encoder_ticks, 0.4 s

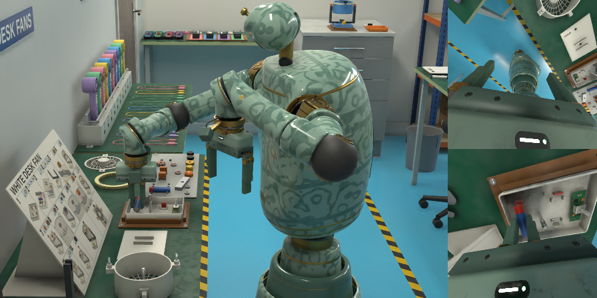R joints 76 15 -72 88 106 -121 27, 515 -42 33, 0 1 -100, -99 15 0, 17. L joints 129 83 -90 139 161 -131 137, 319 324 242, 0 -1 -100, 50 -87 1, 110. Torso joints 246. Base. Camera 577 1683 807, -17 -93 -33, -98 17 1
2908,2222,1233,3047,3252,666,2353,17,3510,2994,1022,3630,3876,556,3601,110,246,0,0,2048

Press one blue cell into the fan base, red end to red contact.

2895,2219,1233,3039,3231,678,2339,0,3510,2993,1022,3629,3876,556,3601,110,246,0,0,2048
